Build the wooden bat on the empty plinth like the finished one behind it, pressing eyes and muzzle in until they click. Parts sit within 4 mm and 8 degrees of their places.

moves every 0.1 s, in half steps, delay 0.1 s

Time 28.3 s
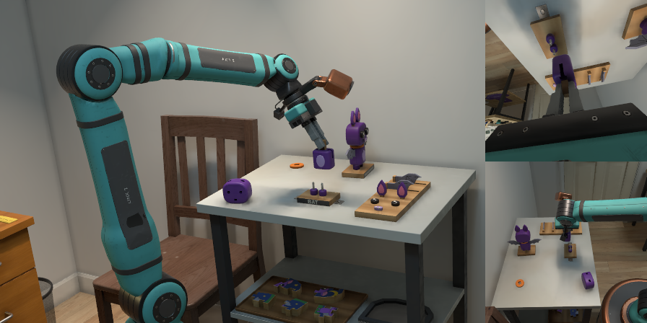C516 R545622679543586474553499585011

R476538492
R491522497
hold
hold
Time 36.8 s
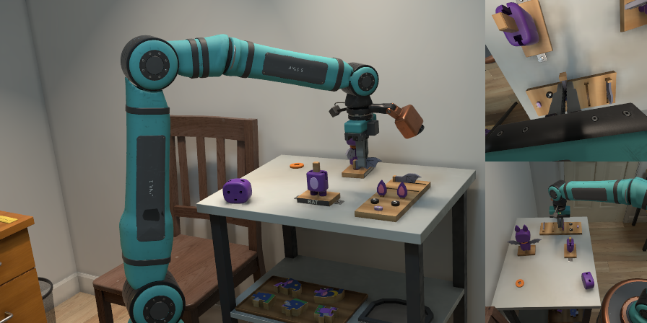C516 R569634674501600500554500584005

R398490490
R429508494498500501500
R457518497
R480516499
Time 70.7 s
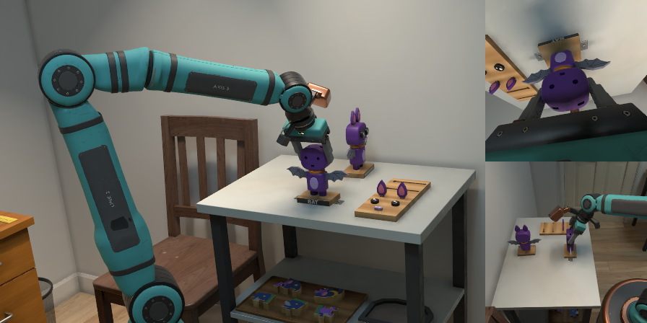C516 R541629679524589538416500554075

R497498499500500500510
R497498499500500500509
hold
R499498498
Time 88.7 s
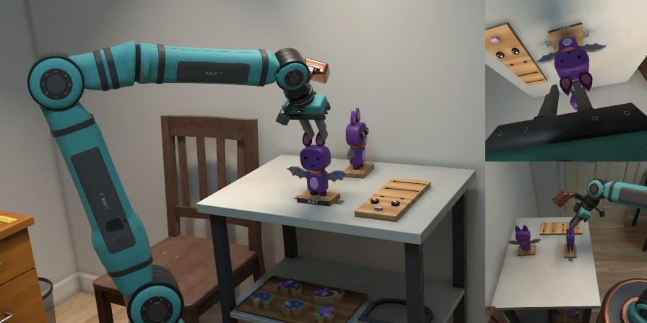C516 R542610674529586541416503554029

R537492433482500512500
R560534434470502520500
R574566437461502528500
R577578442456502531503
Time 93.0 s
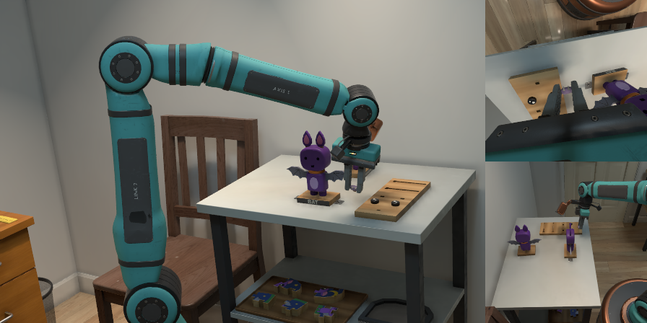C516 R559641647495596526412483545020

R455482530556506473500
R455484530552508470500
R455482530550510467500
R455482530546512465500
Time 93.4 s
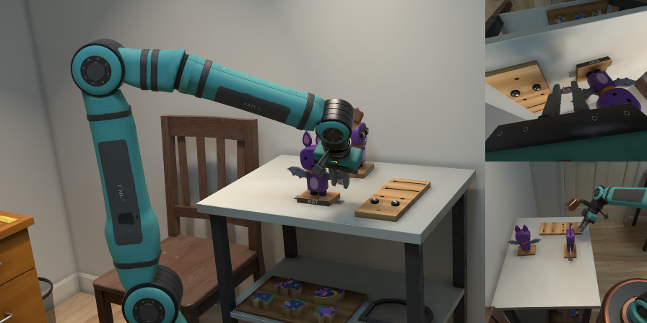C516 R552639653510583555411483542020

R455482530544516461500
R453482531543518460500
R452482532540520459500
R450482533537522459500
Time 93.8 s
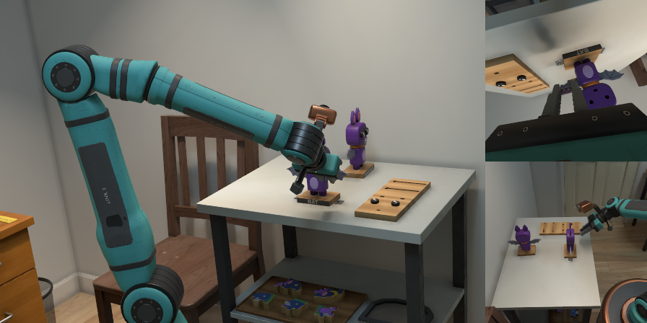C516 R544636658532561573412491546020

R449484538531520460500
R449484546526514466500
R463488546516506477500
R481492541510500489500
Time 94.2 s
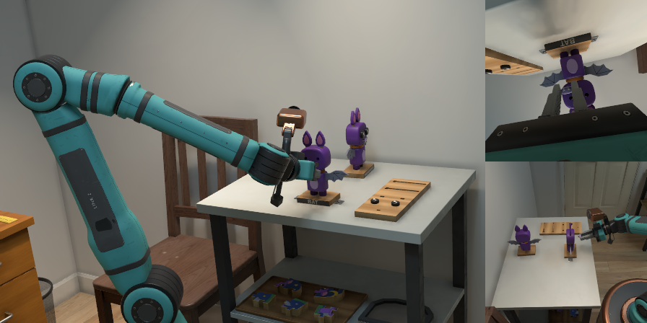C516 R536634665551537577416501555020

R495496525
R500498512502496499500
hold
hold
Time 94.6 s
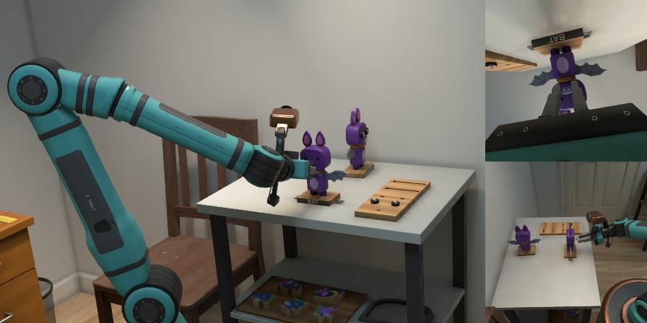C516 R535633670552534579416503554020

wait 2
R502498503503500498500
R504498507505500497500
R507498510505500497500
R507498510
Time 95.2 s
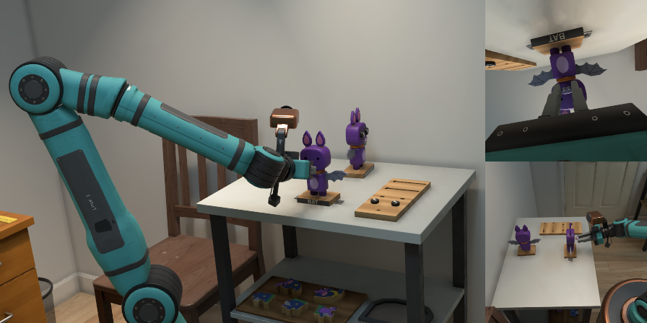C516 R535633670552532579416503554020

R507498510
R505498508
R505498508498500501500
R504498507497500502500
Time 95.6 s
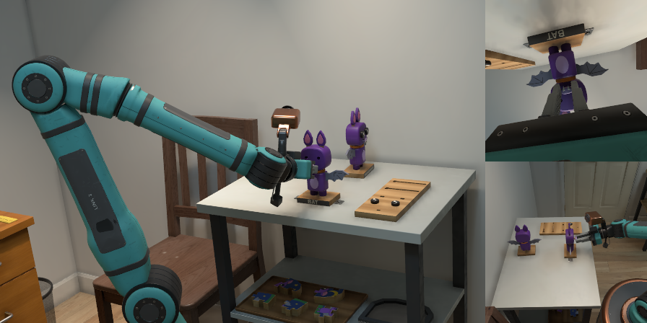C516 R536633672552531580416503554020

R504496507493500504500
R505496504493500504500
R503496505495500503500
R502498503497500502500
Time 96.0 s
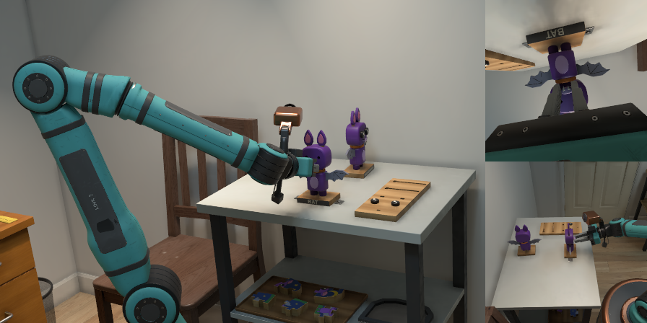C516 R537633674551535579416503554020

R502498503
hold
R499498498503500498500
R497498495507500496500
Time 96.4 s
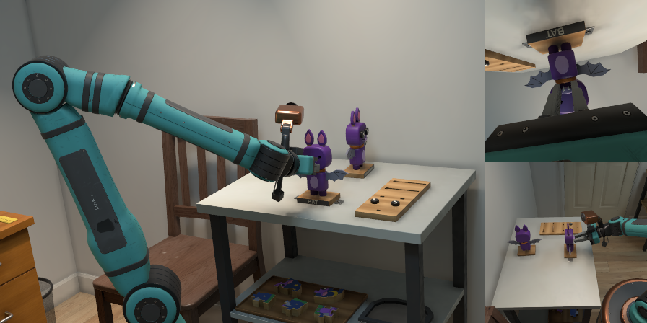C516 R538633674551537578416503554020

R496500493508500495500
R495500492508500495500
R496500493
hold
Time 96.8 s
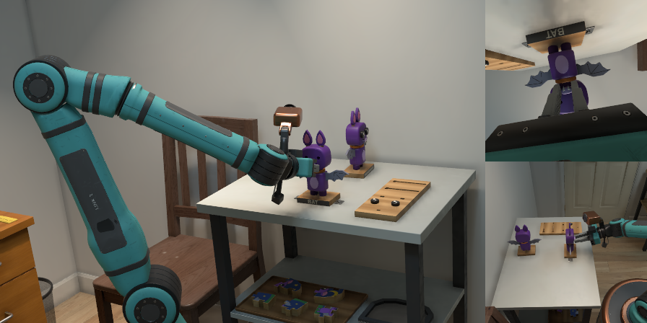C516 R537633673552533579416503554020

hold
hold
hold
R499498498502500499510
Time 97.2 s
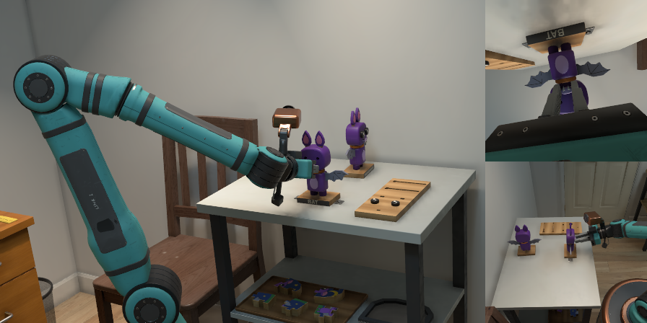C516 R537633673552531579416503554020

R499498498502500499505
hold
hold
hold
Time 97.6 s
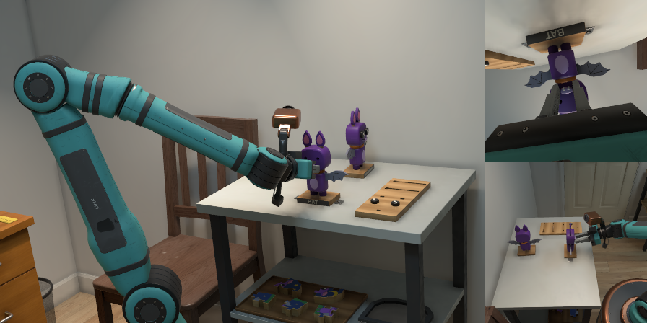C516 R537633673552531580416503554025

hold
hold
hold
hold
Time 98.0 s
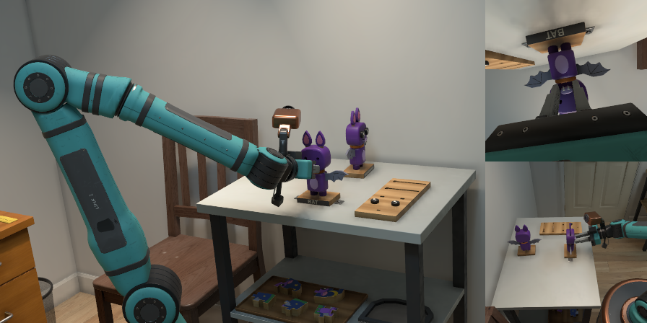C516 R537633673552531580416503554025

R492494488
R485488474
R472480447496504501500
R467472424492506503500
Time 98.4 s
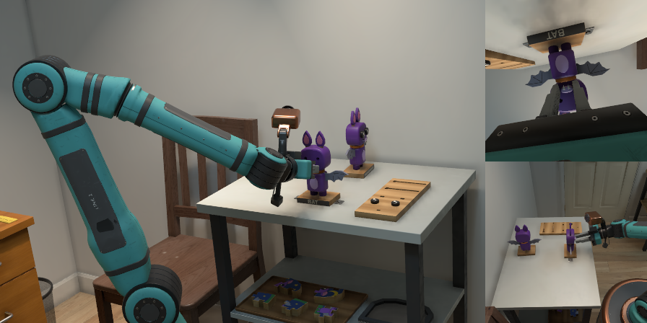C516 R536633671552531580416503554025

R483474413484504515500
R510484417475498531500
R540500438468490542500
R555510459465484545506
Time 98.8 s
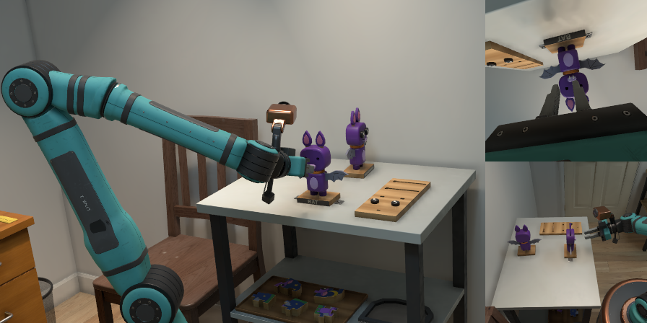C516 R533629659551540576417501555025

R561516479465482545500
R558518490462482544500
R557520496460484541500
R555520497456486539500
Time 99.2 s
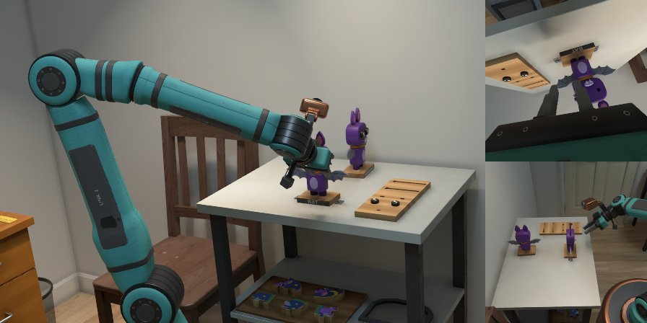C516 R542631654530566569413489548031

R553520497454488535500
R553520497452490532500
R551520498449492528500
R551522498447496525500
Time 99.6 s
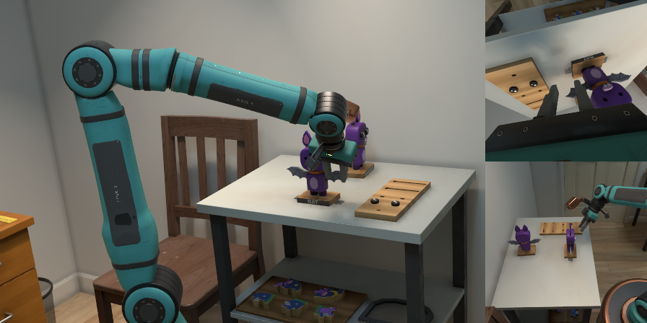C516 R552635653508587549412482545031

R551522498447498521500
R553520497443500516500
R554520498443502511500
R554522498442504510500
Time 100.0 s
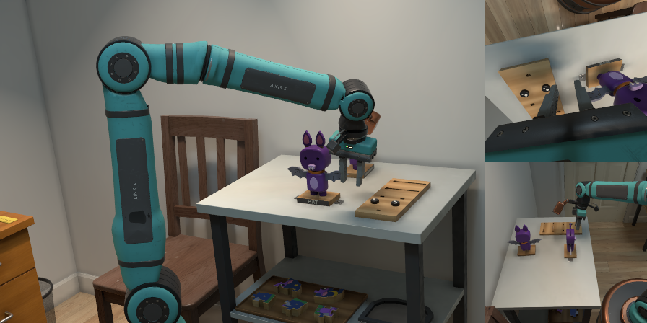C516 R561639653494598519414485549031

R556528502447504506500
R554534503456504505500
R542534501471502503500
R525530498483502504500
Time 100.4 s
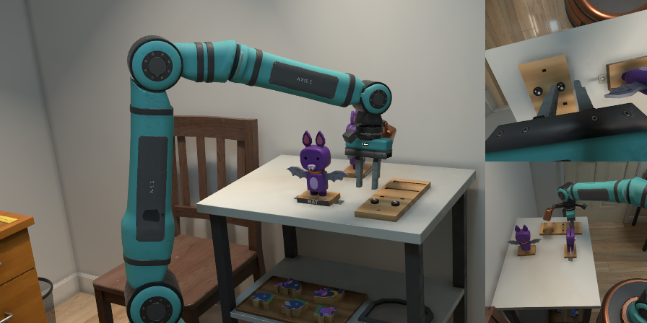C516 R571644653489599487416497554031

R509518496
hold
hold
R497498499
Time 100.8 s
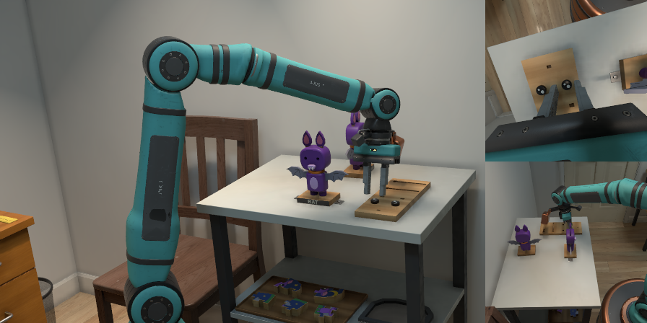C516 R575649653487597480416500554031

hold
R497500499
R496508498500498500500
R494518494
R493524493
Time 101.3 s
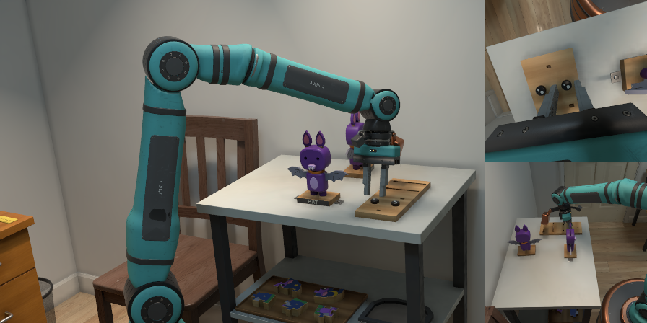C516 R574650653487597480416500554031

R496522493
R497512495
hold
hold
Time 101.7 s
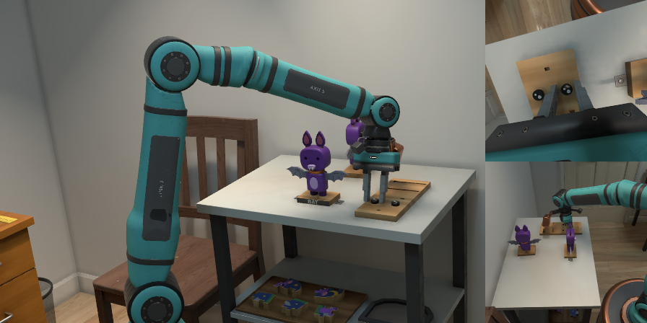C516 R574653652487597480416500554031

R497496499500500500469
hold
hold
hold
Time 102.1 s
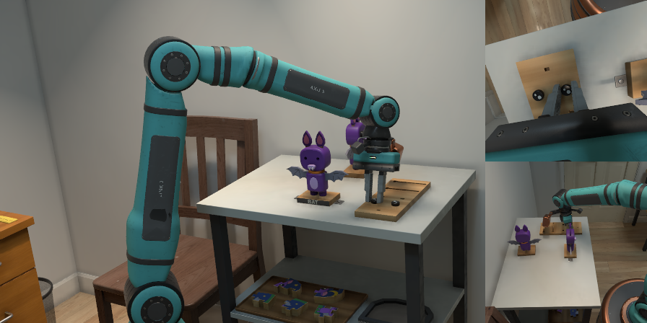C516 R574653652487597480416500554020

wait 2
R499488498
R499474498499500498500
R499454498499500491500
R502438499500502481500
R503426498497504466500
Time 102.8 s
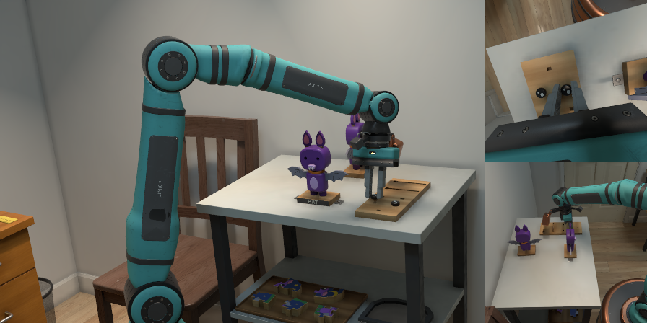C516 R574649652489597480416502554020

R505422497494508451500
R506426498495510441500
R504430499496510436500
R504438499499508436500
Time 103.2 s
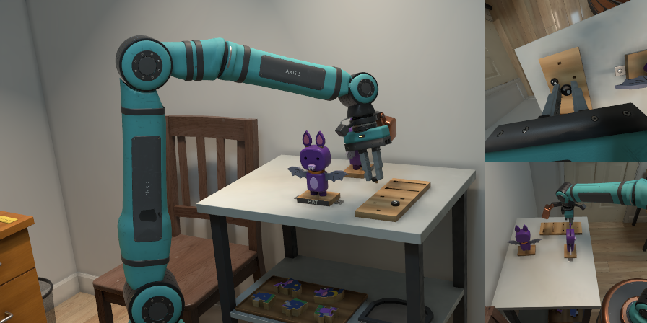C516 R575637652515596477422526557020

R503440501503506436500
R501442502509504437500
R497442502512502437500
R492440503517500439500
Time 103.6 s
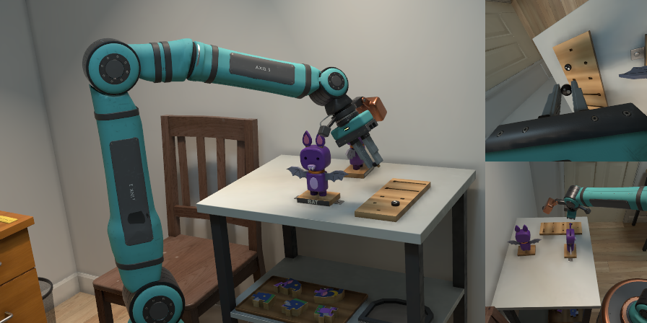C516 R576627652548585478439551561020

R489438505520498439500
R482438505525494443500
R474440508529490445500
R463444510532484450500
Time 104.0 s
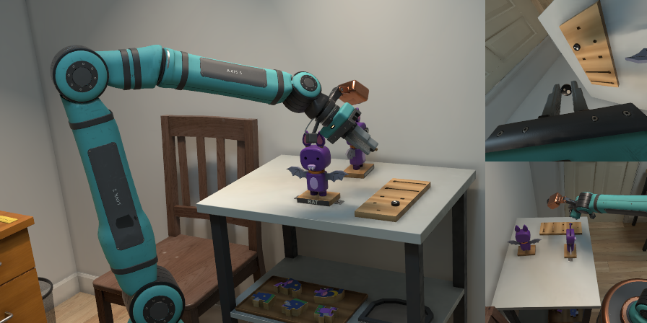C516 R574617653575565488458561568020

R454450514534478454500
R442462517533472459500
R431474519534466464500
R423488522532462469500
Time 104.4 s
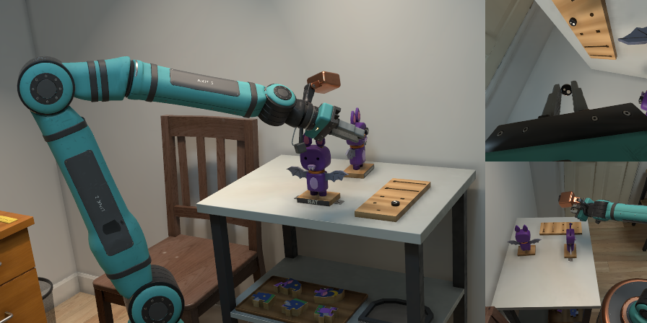C516 R567609655590543509465557574020

R419500522532458472500
R420516524535458477500
R418526525539456486500
R421536525542454501500
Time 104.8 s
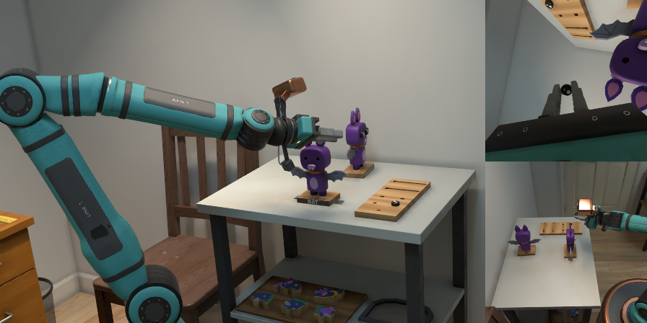C516 R553609659590523538456548575020

R422544527541452516500
R426554529539452530500
R429558530534452537500
R435560533525458538500
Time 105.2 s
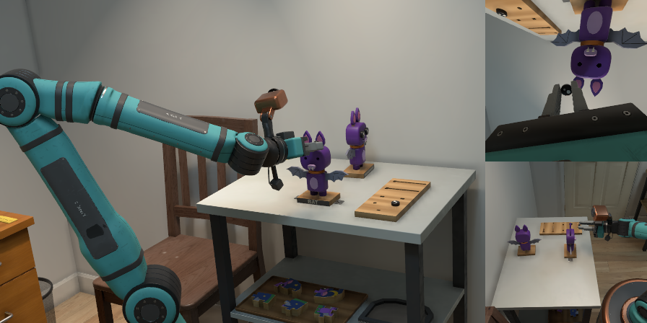C516 R539617664574518565433526569020

R446558535519464536500
R465546535510474527500
R485530532504482517500
R497514521501490509500
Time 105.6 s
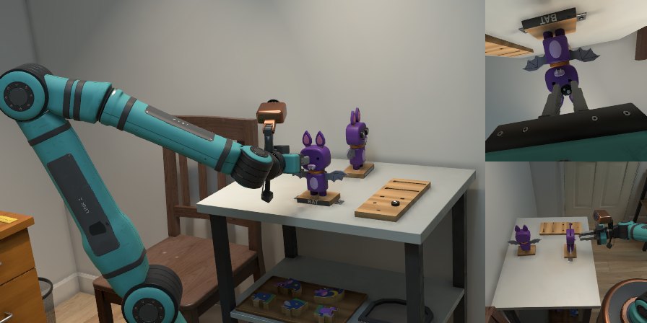C516 R531626670555522580417504556020

hold
R501500502
hold
hold
hold
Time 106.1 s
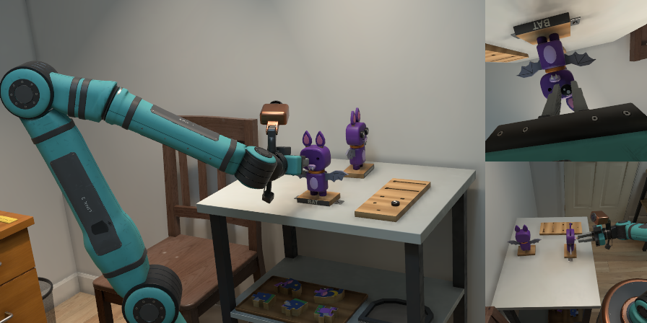C516 R531627672552523582415502553020

R501498497
R502498496
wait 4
R501498502
R503498505
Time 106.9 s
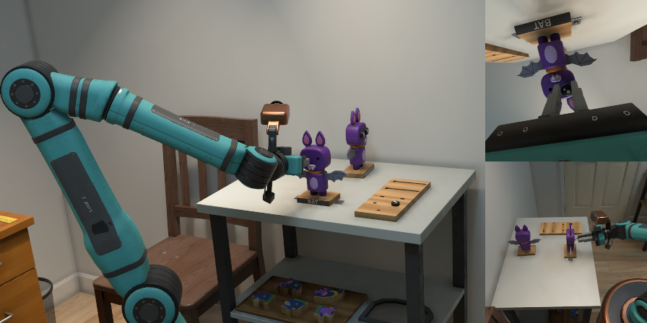C516 R531627672552523582415502553020

R505498508499502498500
R507500510
R507498510
R507498510
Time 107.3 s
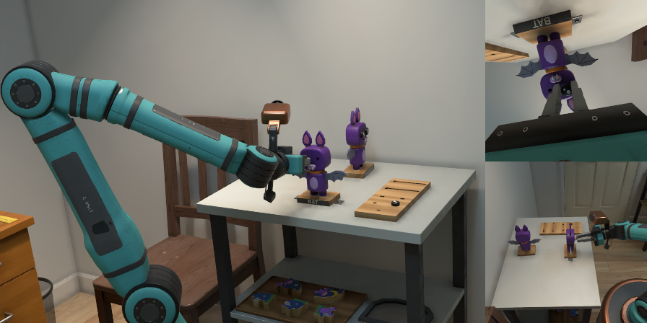C516 R532627674553524581416503554020

R507498507
R505500508498500501500
R504498507497500502500
R504498507493500504500
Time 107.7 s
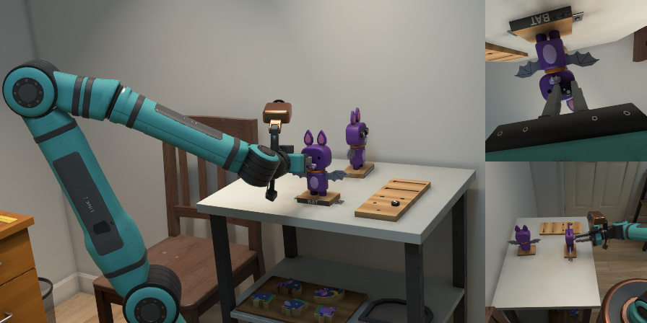C516 R533627675553524581416503554020

R506498506492500505500
R506498506
R504498507497500502500
hold
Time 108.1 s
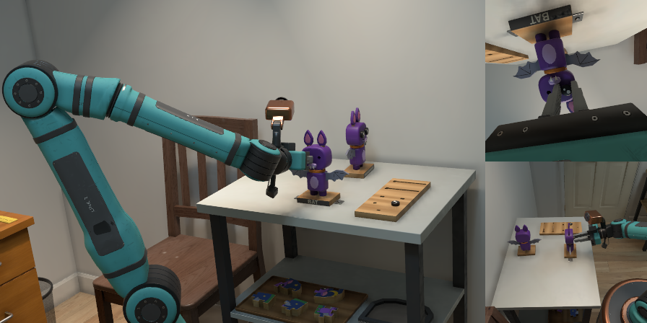C516 R534627677552528580416503554020

R501498502
R498500497502500499500
R497500492505500497500
R495502489508500495500
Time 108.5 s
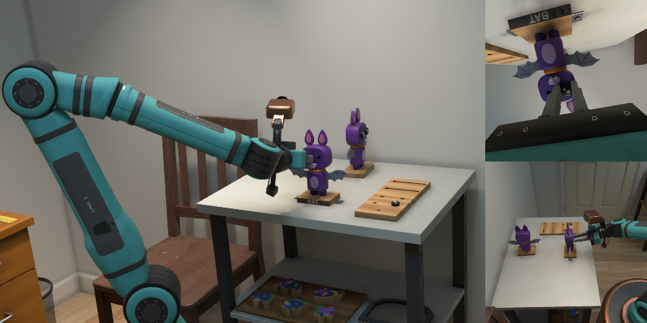C516 R534627677552529580416503554020

R495500489508500495500
R496500493507500496500
hold
hold
